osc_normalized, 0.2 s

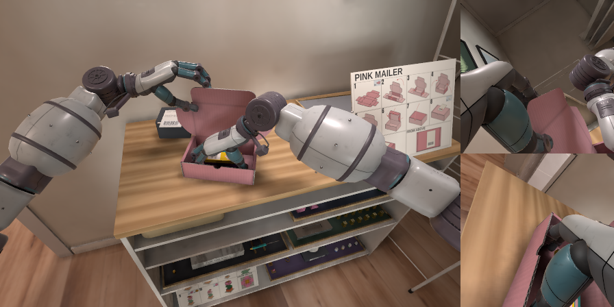R 716 70 17, 10 1 -99, 9 100 2, 119, tips 21 -18 149, 30 134 151, 5 135 152. L 811 137 217, 21 -78 -58, -12 57 -81, 53, tips 24 -21 154, 29 -95 155, 6 -94 154. Base. Head 4 41. Camera 225 5 513, 75 5 -65, 7 -100 0

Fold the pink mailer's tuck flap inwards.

[0.000, 0.000, 0.000, 0.000, 0.000, 0.000, -1.00, 0.000, 0.000, 0.000, 0.000, 0.000, 0.000, 0.001, -0.006, 0.004, -0.034, 0.004, -0.016, -0.009, -0.203, -0.102, 0.12, 0.003, 0.001, -0.006, 0.000, 0.000, 0.000, 0.000, 0.000, 0.000, 0.000, 0.000, 0.000, 0.000, 0.000]
